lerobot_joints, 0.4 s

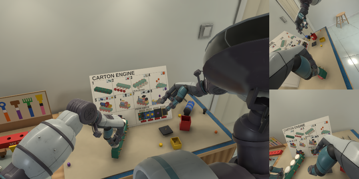R joints 99 65 -76 131 59 -48 103, 626 -83 208, -3 75 -66, 97 -14 -22, 34, tips 22 20 154, 21 95 155, 9 55 92. L joints 67 62 -41 125 84 -67 -19, 568 186 109, 1 -1 -100, -35 94 -1, 0, tips 20 -47 153, 28 -67 154, 6 -65 154. Torso joints 419. Base. Camera -66 326 822, 78 -28 -56, -33 -94 2
{"right_j1.pos": 99.2, "right_j2.pos": 65.1, "right_j3.pos": -76.0, "right_j4.pos": 131.3, "right_j5.pos": 58.9, "right_j6.pos": -48.0, "right_j7.pos": 103.2, "right_grip.pos": 29, "right_thumb_x.pos": 21.8, "right_thumb_y.pos": 20.4, "right_thumb_z.pos": 153.6, "right_index_x.pos": 21.4, "right_index_y.pos": 94.9, "right_index_z.pos": 155.1, "right_middle_x.pos": 8.9, "right_middle_y.pos": 54.5, "right_middle_z.pos": 92.2, "left_j1.pos": 66.8, "left_j2.pos": 61.8, "left_j3.pos": -41.2, "left_j4.pos": 125.4, "left_j5.pos": 83.6, "left_j6.pos": -66.7, "left_j7.pos": -19.3, "left_grip.pos": 0, "left_thumb_x.pos": 20.3, "left_thumb_y.pos": -46.6, "left_thumb_z.pos": 153.4, "left_index_x.pos": 28.4, "left_index_y.pos": -66.9, "left_index_z.pos": 153.7, "left_middle_x.pos": 5.8, "left_middle_y.pos": -65.0, "left_middle_z.pos": 154.4, "t1.pos": 418.9, "forward.pos": 0.0, "left.pos": 0.0, "turn_left.pos": 0.0}

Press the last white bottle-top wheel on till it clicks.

{"right_j1.pos": 99.2, "right_j2.pos": 65.1, "right_j3.pos": -76.0, "right_j4.pos": 131.2, "right_j5.pos": 58.9, "right_j6.pos": -48.0, "right_j7.pos": 103.1, "right_grip.pos": 28, "right_thumb_x.pos": 22.0, "right_thumb_y.pos": 21.1, "right_thumb_z.pos": 153.7, "right_index_x.pos": 21.4, "right_index_y.pos": 94.7, "right_index_z.pos": 155.1, "right_middle_x.pos": 8.9, "right_middle_y.pos": 54.5, "right_middle_z.pos": 92.3, "left_j1.pos": 67.7, "left_j2.pos": 61.7, "left_j3.pos": -41.0, "left_j4.pos": 125.6, "left_j5.pos": 84.2, "left_j6.pos": -68.1, "left_j7.pos": -18.5, "left_grip.pos": 2, "left_thumb_x.pos": 21.8, "left_thumb_y.pos": -48.1, "left_thumb_z.pos": 153.0, "left_index_x.pos": 29.5, "left_index_y.pos": -68.2, "left_index_z.pos": 154.7, "left_middle_x.pos": 6.6, "left_middle_y.pos": -74.7, "left_middle_z.pos": 155.5, "t1.pos": 419.1, "forward.pos": 0.0, "left.pos": 0.1, "turn_left.pos": 0.0}
